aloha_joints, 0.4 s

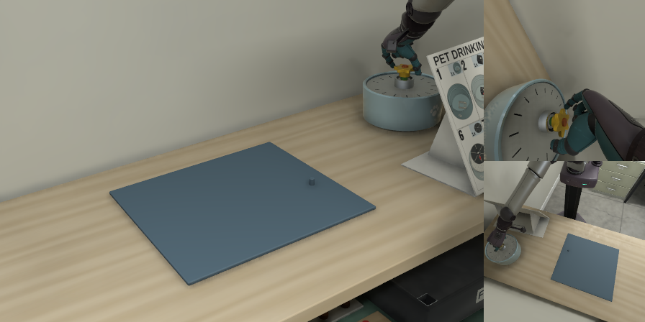R joints 20 66 -14 58 7 12 -34, 721 -365 141, -2 -49 -87, 100 -4 0, 45, tips 14 6 125, 15 87 126, 6 44 65, -10 42 57, -22 41 52. Torso joints 781. Base. Camera -167 859 636, 71 -54 -45, -63 -78 -5
[0.345, 1.156, -0.236, 1.004, 0.117, 0.205, -0.587, 0.47, 0.014, 0.006, 0.125, 0.015, 0.087, 0.126, 0.006, 0.044, 0.065, -0.010, 0.042, 0.057, -0.022, 0.041, 0.052, 0.781, 0.000, 0.000, 0.000]

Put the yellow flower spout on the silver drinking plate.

[0.343, 1.061, -0.237, 1.019, 0.107, 0.284, -0.594, 0.56, 0.015, 0.000, 0.124, 0.015, 0.094, 0.126, 0.006, 0.043, 0.074, -0.010, 0.040, 0.065, -0.021, 0.039, 0.059, 0.781, 0.000, 0.000, 0.000]
